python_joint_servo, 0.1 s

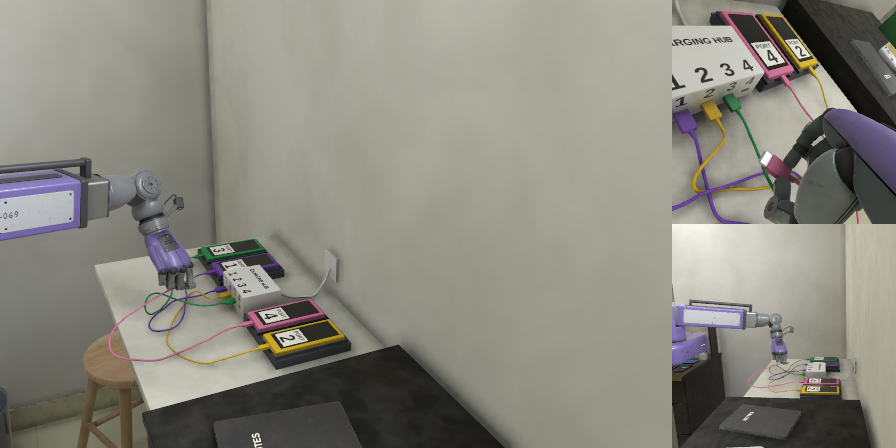R joints -25 81 34 -29 -84 99, 555 148 62, -4 13 -99, 35 -93 -14, 0, tips 17 35 104, 19 60 102, 7 33 70, -8 28 64, -17 31 57. Torso joints 704. Base. Camera 263 -1152 781, 42 82 -39, 89 -45 3
arm.servo_j([-0.443, 1.419, 0.034, -0.507, -1.467, 1.721])
arm.gripper.move(0.000)
arm.move_thumb(0.017, 0.035, 0.104)
arm.move_index(0.019, 0.060, 0.102)
arm.move_middle(0.007, 0.033, 0.070)
arm.move_ring(-0.008, 0.028, 0.064)
arm.move_little(-0.017, 0.031, 0.057)
torso.move(0.704)
base.move(0.000, 0.000, 0.000)

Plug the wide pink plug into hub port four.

arm.servo_j([-0.386, 1.405, 0.065, -0.501, -1.508, 1.808])
arm.move_thumb(0.019, 0.046, 0.097)
arm.move_index(0.021, 0.050, 0.096)
arm.move_ring(-0.008, 0.028, 0.063)
arm.move_little(-0.016, 0.031, 0.058)
